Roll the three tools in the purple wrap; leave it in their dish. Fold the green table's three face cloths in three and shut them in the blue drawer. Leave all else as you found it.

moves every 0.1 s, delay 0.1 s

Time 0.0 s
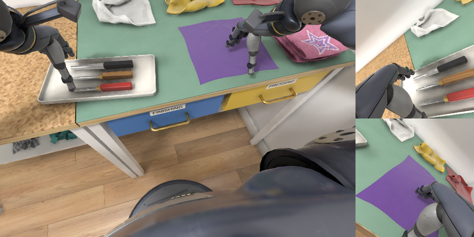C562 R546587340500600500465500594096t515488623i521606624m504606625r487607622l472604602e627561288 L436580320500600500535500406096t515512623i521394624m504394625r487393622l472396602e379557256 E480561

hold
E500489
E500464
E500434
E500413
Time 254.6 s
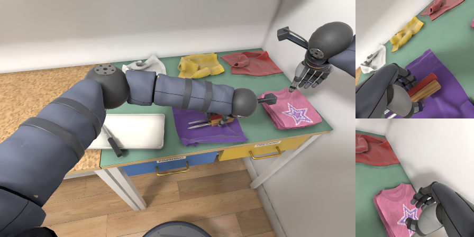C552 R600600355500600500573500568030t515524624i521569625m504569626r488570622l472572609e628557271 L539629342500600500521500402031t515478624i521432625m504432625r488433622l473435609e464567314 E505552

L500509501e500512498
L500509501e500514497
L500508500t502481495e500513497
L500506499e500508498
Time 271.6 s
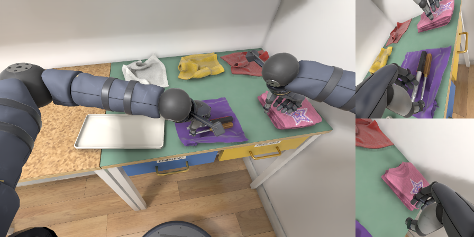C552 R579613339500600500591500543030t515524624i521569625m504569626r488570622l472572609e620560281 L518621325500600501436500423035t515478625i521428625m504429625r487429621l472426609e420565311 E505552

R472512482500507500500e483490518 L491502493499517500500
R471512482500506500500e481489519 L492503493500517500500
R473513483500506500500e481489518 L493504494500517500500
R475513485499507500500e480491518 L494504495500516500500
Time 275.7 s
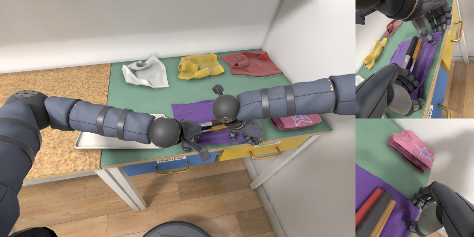C552 R558636327501600501598499521031t515523624i521570625m504568625r488569622l472570609e600553297 L513636319501600501443502418024t515473624i521433626m504435625r487433621l472432610e418579307 E505552

Rt500504500i500496500m500495500r500495500l500495500 Lt500496500i500507500m500505500r500504500l500506500
R498502500t500504500i500496500m500495500r500495500l501495500 Lt500496500i500507499m500505500r500504500l500506500
R498502499t500504500i500496500m500495500r500495500l501495500 Lt500496500i500508499m500505500r500504500l500506500
R498502499t501504500i500496500m500495500r500495500l500495500 Lt500496500i500508499m500505500r500504500l500506500
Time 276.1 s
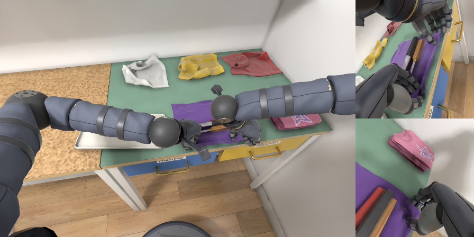C552 R557636327501600501598499521021t514527624i521564625m504562625r488562622l472564609e599554298 L513636319502600501443502418014t515468624i522438626m504441625r487438621l472440610e417579307 E505552

R498502499t500505500i500495500m500495500r500495500l500495500 Lt500495500i499503499m500505500r500504500l500506500
R498502499t500505500i500495500m500495500r500495500l500495500 Lt500495500m500505500r500504500l500506500
Rt500505500i500495500m500495500r500495500l500495500 Lt500495500m500506500r500504500l500506500
R499502500t500505500i500495500m500495500r500495500l500495500 Lt500495500m500506500r500504500
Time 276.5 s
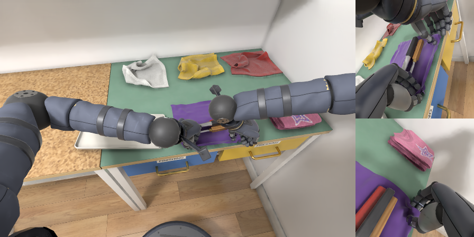C552 R556636326501600501598499521011t515531624i521559625m504556625r488556622l472557609e598554298 L513636319502600501443502418004t515463625i521440626m504447626r487443621l472447610e418579307 E505552

R500502500t500506500i500495500m500495500r500494500l500495500 Lt499495500m500506500r500505500l500503499
Rt500507500i500495500m500494500r500494500l500495500 Lt500494500i500501500m500502499r500505500
Rt500503500i500494500m500495500r500495500l500495500 Lt500493499r500505500
Rt500502499i500494499 Lm500503499r500504500l500499500
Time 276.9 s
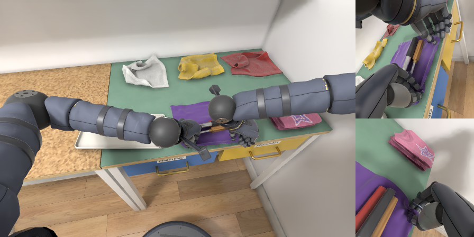C552 R556635326501600501598499521002t515534626i521553626m504549626r488549622l472551609e598554298 L513636319501600501442502418000t516459626i521440626m504449626r487449621l472451609e418579308 E505552

Rt500506498i500497499 Lt500491496i500505498m501506498
Rt501514496i499496498m500497498 Lt501484493i500509497m501508497
Rt502522493i499494497m501495497 Lt501478490i499512496m501509496r500501500
Rt503526491i499491496m501494496 Lt501479491
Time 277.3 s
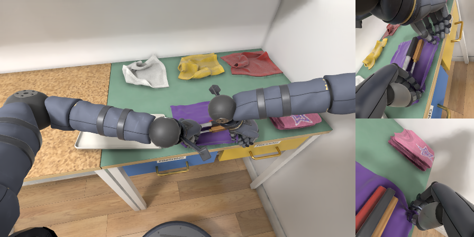C552 R556636326501600501598499521000t515534625i521549625m504547626r488547622l472549609e598554298 L513635319501600501442502418000t517457624i521441625m504450626r487452621l472450609e418579308 E505552

Li499511496
Rt502524491
Rm500494497
hold
R501499499 L500500500e502496502
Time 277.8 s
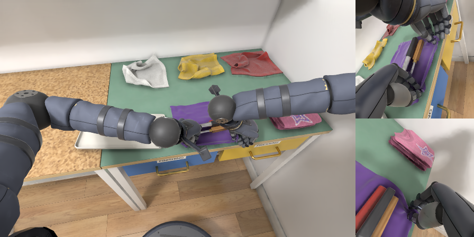C552 R555636326501600501598499521000t515536625i522549625m504548625r488547622l472549609e598554298 L513635319501600501442502418000t517456624i521440626m503450626r487453621l472450609e418579308 E505552

R501496499 L501497500
R501494500 L501494500
R500492499 L501493500
R499492499 L500493500
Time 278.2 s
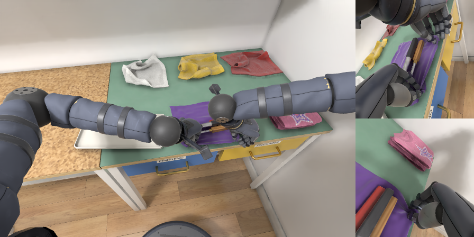C553 R555634326501600500598499521000t515537625i522550625m504548625r488547622l472549609e598552298 L513634319501600501443501418000t517456624i521440626m503450627r487453621l472450609e418577308 E505552

R500493500 L500493500
R500493500 L500494500
R500493500 L500494500
R500493501 L500493501
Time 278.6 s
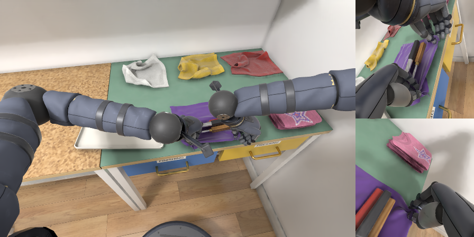C553 R555630326501600500598499521000t515537625i522550625m504548626r488547622l472549609e599551297 L514631319501600501443501418000t517456624i521441626m503450627r487453621l472450609e418575309 E505552

R500493501 L500494501
hold
R500499500 L500499500
hold
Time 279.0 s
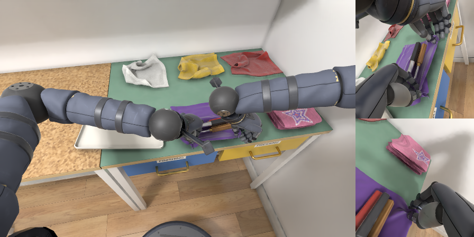C552 R555628326501600500598499521000t515537625i522550625m504548626r488547622l472549609e599550297 L514629319501600501443501418000t517456624i521441626m503450627r487453621l472450609e418575309 E505552

hold
hold
hold
hold
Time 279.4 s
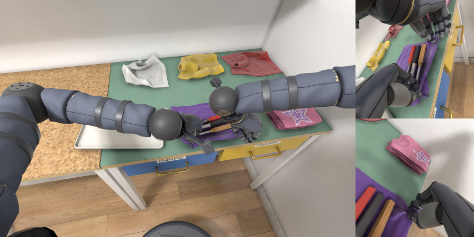C552 R555628326501600500598499521000t515537625i522550625m504548626r488547622l472549609e599550297 L514629319501600501443501418000t517456624i521441626m503450627r487453621l472450609e418574309 E505552

hold
hold
R501502497 L500502498
R501504495 L500504496
R501505495 L501505495
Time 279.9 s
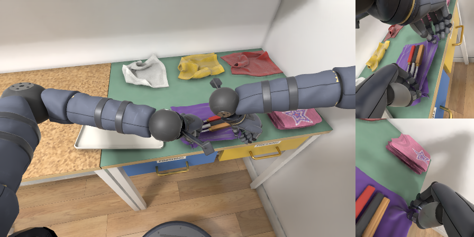C552 R556629325501600500598499521000t515537625i522550625m504548626r488547622l472549609e599550297 L514630318501600501443501418000t517456624i521441626m503450627r487453621l472450609e418575309 E505552

R501505496 L501505496
R501506497 L500505497
R501506498 L500505498
R501506499 L500506499
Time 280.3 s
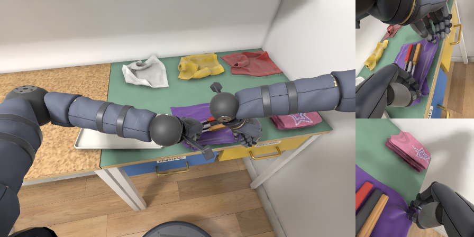C552 R556632324501600500598499521000t515537625i522550625m504548626r488547622l472549609e599552297 L514632317501600501442501418000t517456624i521441626m503450627r487453621l472450609e419577308 E505552

R501506500 L499506500
R500507501 L499506500
R500506502 L498506501
hold
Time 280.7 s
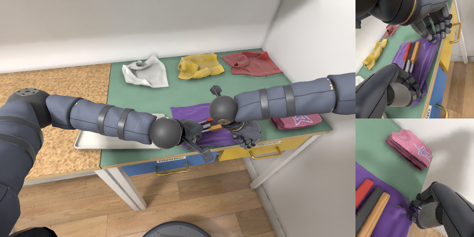C552 R556634324501600500598499521000t515537625i522550625m504548626r488547622l472549609e599553297 L514634317501600501443501418000t517455624i521440626m503450627r487453621l472450609e419578308 E505552

hold
R500500500 L500500500
hold
R501500500l500501500 Lt500482492
R502500500t501514495i499498499m501501499r499506500l499506501 L499500500t499491495i500507497m501501497r500495501l499495501
R503500501t500498498i499513501m500515501r499515501l498516501 Lt498507499i500497499m500490498r500489501l498489501
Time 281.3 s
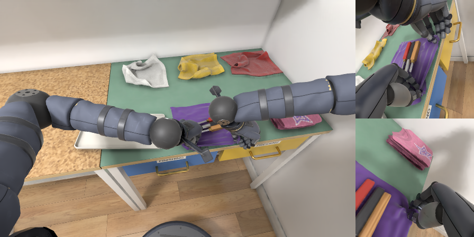C552 R556635324501600500598499521000t515537625i522550625m504548626r488547622l472549609e599553297 L514635317501600501443501418000t517455624i521440626m503450627r487452622l472450609e418579308 E505552

R504500501t500486500i499518501m500520501r499523500l500522500 L498500499t498519501i500492500m500483500r499481500l499483501
R504500501t500483500i499517500m500515499r500517500l501515499 Lt498522501i500491500m500486499r501487500l501483499
R503500501i500511500m500511499r501510499l501508499 Lt499515501m501489500r501492499l501490499
R503500501t500495500l501504499 L499500500t500506500i500498500r501495500l501495499
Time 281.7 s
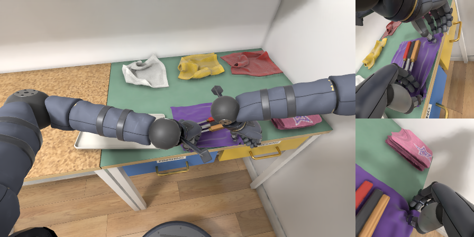C552 R557635325501600500598499521024t515527624i521566626m504566626r487568622l471569610e600553297 L513635317501600501443501418021t515470624i521433625m504435625r487436622l471433610e418579308 E505552

R503500501t500499500l501503500 Lt500501500r500496500
R503500500 L499500499
hold
Lm500501500
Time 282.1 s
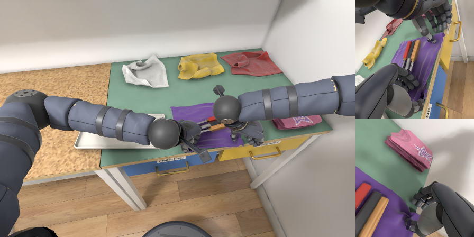C552 R559635325501600500598499521035t515522624i521571626m504572625r488571622l472574609e601553296 L513635317501600501443501418030t515476624i521431625m504430625r488431622l472428609e417579307 E505552

hold
hold
R501494499 L500494498e502494502
R502488498 L500488496
R503485498 L501486496
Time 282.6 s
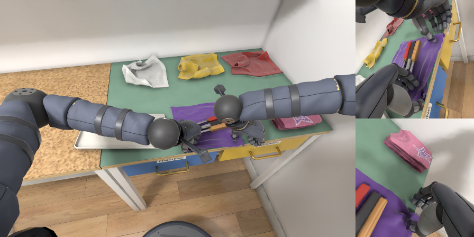C553 R559633325501600500598499521035t515522624i521571626m504572625r488571622l472574609e601552296 L513633316501600501443501418030t515476624i521431625m504431625r488430622l472428609e418578308 E505552

R503485499 L500487497
R504484501500498500500 L500488499500498501500
R504484501500497500500 L500490501500496500500
R503490501 L501494500500497500500
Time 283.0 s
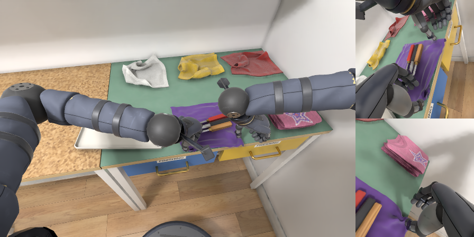C553 R561625325501600501597499523035t515522624i521571626m504572625r488571622l472574609e605547294 L513627316501600501445501417030t515476624i521431625m504431625r488430622l472428609e419575309 E505552

hold
hold
R500500500
R502499500500499500500 L500499501500499500500t500505500i500495500m500495500r500495500l500495500
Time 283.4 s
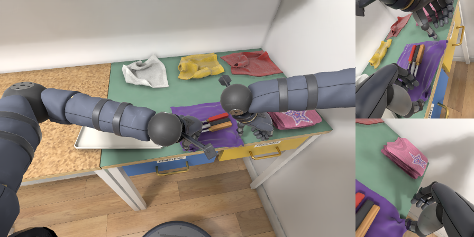C553 R561625325501600501597499523035t515522624i521571626m504572625r488571622l472574609e605547293 L513627316501600501446501416030t515476624i521431625m504431625r488430622l472428609e419575309 E505552

R509491505500496500500 L502495503500494500500t500513500i500487500m500486500r500488500l500488500
R518483511500493500500 L505491507500490500500t500521500i500479500m500479500r500480500l500483500
R526479516500491500500 L507490510500488500500t500520500i500481500m500481500r500484500l500484498
R532479520500490501500 L508490513499487500500r500487499e518496506
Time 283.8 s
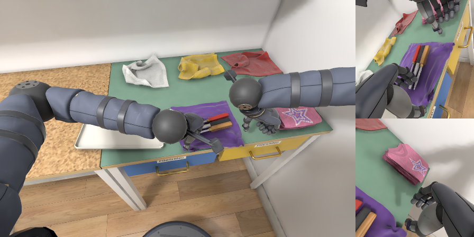C552 R568619329501600501595499532035t515522624i521571626m504572625r488571622l473574609e611543288 L515624318501600501457501410070t515496624i521410626m504410625r488411622l472409609e423574311 E505552

R534479522500491501500 L510491515499487500500t500505500l500495498e519493507
R534479523500491500500 L511493515500487500500e522496506
R531481522500491500500e515490481 L512495515500487501500r500499500
R528484520500491500500 L513496515500487500500
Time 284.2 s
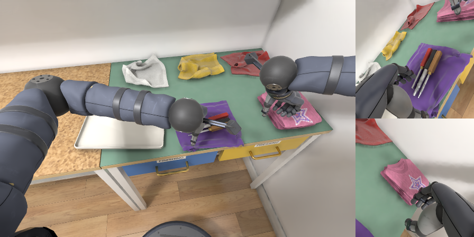C552 R583610339500600500589500545035t515522624i521571626m504572625r488571622l473574609e620538279 L519621325500600500476500403079t515501624i521406625m504406625r488405621l472405607e432572313 E505552

R524486518500491500500 L513498515500486500500
R520488516500492500500 L514500515500485500500
R518488516501492500500 L516501515500484500500
R517490515501492500500 L518502515501484500500
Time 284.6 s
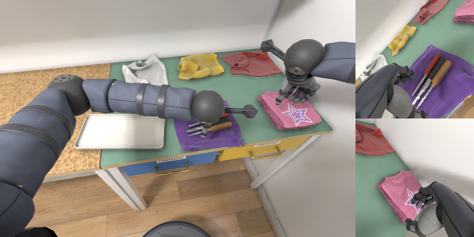C552 R591605346500600500584500555035t515522624i521571626m504572625r488572622l473574609e623537275 L524620331500600499495499400079t515501624i521406625m504406625r488405621l472404607e441573314 E505552

R516491514500493500500 L520503515501484500500
R515491514500493499500 L521504515500484500500
R513492514500493499500 L522506516500483500500
R511494512501493500500 L522507515501485500500
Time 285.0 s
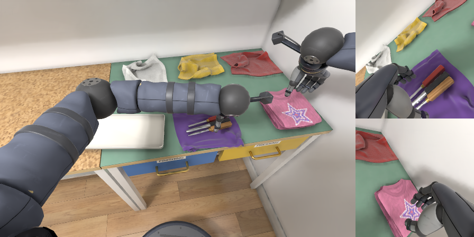C552 R599600353500600500576500565035t515522624i521571626m504572625r488572622l473574609e625537271 L535623339500600499523499403079t515501624i521406625m504406625r488405621l472404607e459576313 E505552

R507497507 L514504509501491500500
R502499502500499500500
hold
hold
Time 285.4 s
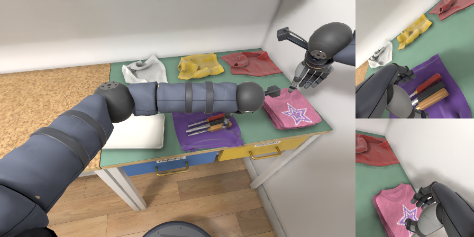C552 R600600355500600500573500568035t515522624i521571626m504572625r488572622l473574609e626537271 L538624341500600500531500405079t515501624i521406625m504406625r488405621l472404607e465576312 E505552

hold
L501500500
L504505503
L509515507e510502497
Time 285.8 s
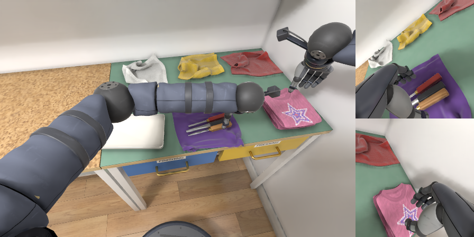C552 R600600355500600500573500568035t515522624i521571626m504572625r488572622l473574609e626537271 L538624341500600500531500405079t515501624i521406625m504406625r488405621l472404607e465576312 E505552

L510520507501500500500
L507519504
L503516501
L500513500
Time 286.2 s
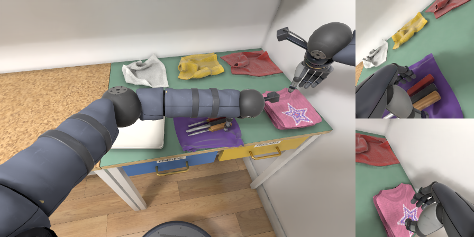C552 R600600355500600500573500568035t515522624i521571626m504572625r488572622l473574609e625537271 L542632344500600501531501405079t515501624i521406625m504406625r488405621l472404607e469579310 E505552

L500509500
hold
L500500500
hold
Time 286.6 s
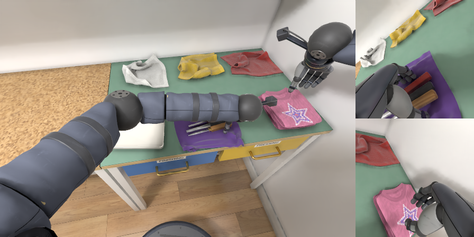C552 R600600355500600500573500568035t515522624i521571626m504572625r488572622l473574609e626537271 L542635344500600501531501405079t515501624i521406625m504406625r488405621l472404607e469580309 E505552

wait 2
R500500500 Lt500495500i500504500m500504500r500505500l500504501
Lt500488500i500512500m500512500r500513500l500511502
Lt500488500i500512500m500512500r500513500l500512502
Lt500488500i500511500m500512500r500512500l500512500
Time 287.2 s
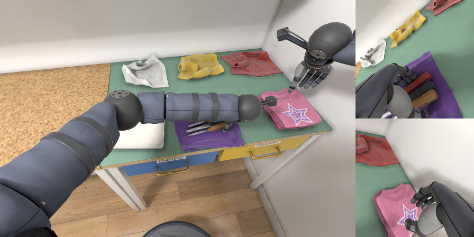C552 R600600355500600500573500568035t515522624i521571626m504572625r488572622l473574609e626537271 L542635344500600501531501405063t515493624i521415626m504414625r488414621l473413609e469580309 E505552

Lt500499500i500501500m499500500r500505500l500504500
Lt500495500i500502500m499500500r500504500l500502500
Lt500489499i500505500m500501500
Lt501483498i500509499m500505499r500503500l500502500
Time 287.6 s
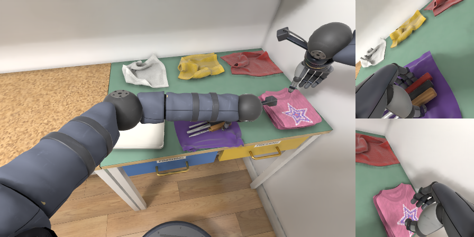C552 R600600355500600500573500568035t515522624i521571626m504572625r488572622l473574609e626537271 L542635344500600501531501405054t515488624i521419626m504418625r488422621l473420609e469580309 E505552

Li500509499
Lt501483497i500512498m500506499l500504500
Lr500503500
hold
hold
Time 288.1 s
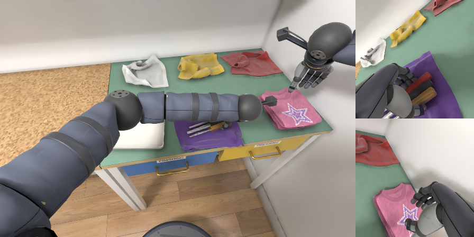C552 R600600355500600500573500568035t515522624i521571626m504572625r488572622l473574609e626537271 L542635344500600501531501405049t516485624i521421625m504422625r487423622l473425609e469580309 E505552

Lr500503499
Li499510499
hold
Lt500482498i500510499
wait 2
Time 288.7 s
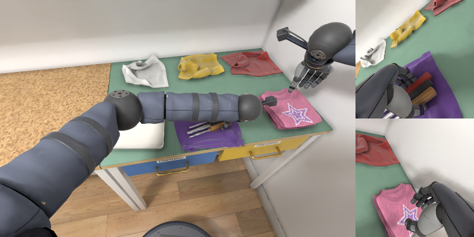C552 R600600355500600500573500568035t515522624i521571626m504572625r488572622l473574609e626537271 L542635344500600501531501405049t516485625i521421625m504422625r487423621l473425609e469580309 E505552

Lt500482497
hold
Lt499482497
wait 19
Lr501503500
hold
hold
hold
hold
hold
hold
hold
hold
hold
hold
hold
hold
hold
hold
hold
hold
hold
hold
Lm501504500
hold
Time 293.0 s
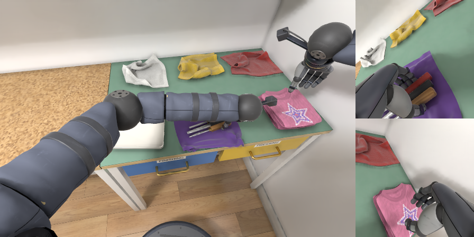C552 R600600355500600500573500568035t515522624i521571626m504572625r488572622l473574609e626537271 L542635344500600501531501405049t515485625i521421625m504421625r488423622l473425609e469580309 E505552

hold
L500497500
L500495500
L499495501500502500500
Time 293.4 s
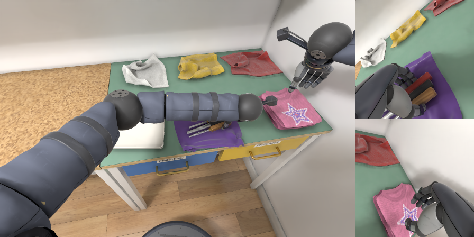C553 R600600355500600500573500568035t515522624i521571626m504572625r488572622l473574609e626537271 L542634344500600501531501405049t515485625i521421625m504421626r488423622l473425609e469580309 E505552

L499496502500503500500m500505499
L498498502500503500500
L497499502500504500500
L497500503500505500500
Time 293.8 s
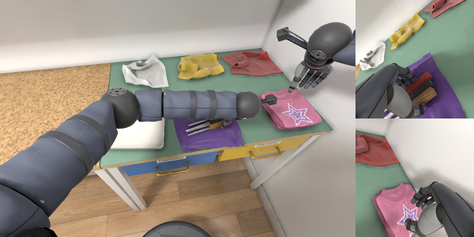C552 R600600355500600500573500568035t515522624i521571626m504572625r488572622l473574609e626537271 L541633345500600501526501403049t515485625i521421625m504421626r488423622l473425609e467579310 E505552

L497499503500505500500
L496500502500504500500
L498500502500504500500
L499503501t500483497r500503499
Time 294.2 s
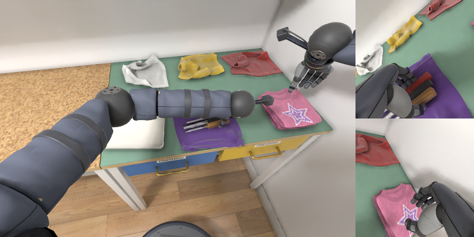C553 R600600355500600500573500568035t515522624i521571626m504572625r488572622l473574609e626537271 L540633346500600501519501402049t515485625i521421625m504421626r488423622l473425609e464579311 E505552

L499504500
L499503500
Lt501482497
Li499510499
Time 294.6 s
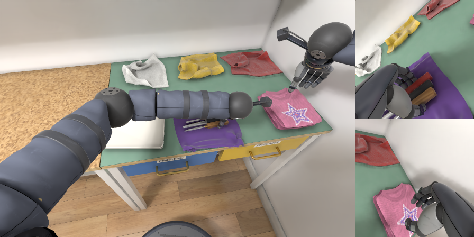C552 R600600355500600500573500568035t515522624i521571626m504572625r488572622l473574609e626537271 L540635346500600501519501402049t515485624i521421625m504422625r488423621l473425609e464580311 E505552

hold
hold
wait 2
Lt500488498i500507499m500503499r500502500
Lt500497500i500502500m500501500r500501500
